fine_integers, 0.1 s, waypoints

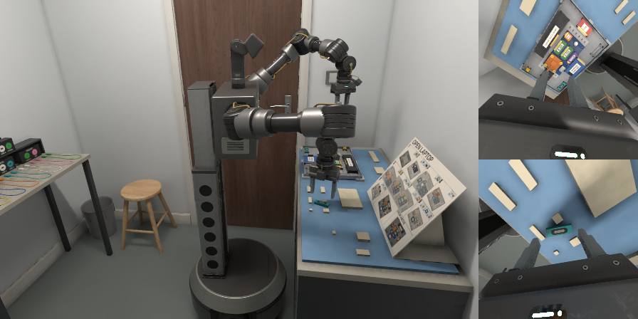R 403 -235 870, 0 0 -100, 89 -47 0, 75. L 537 160 1123, 0 1 -100, -93 -37 -1, 38. Base. Camera 191 -1345 1509, -10 91 -40, 99 9 -4
40322,-23495,86994,-26871,-16228,14,7481,53674,16018,112344,-25904,17657,3,3756,0,0,0

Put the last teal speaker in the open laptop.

40303,-23712,86426,-27056,-15931,11,7481,53677,16032,112336,-25811,17711,-75,3756,0,0,0
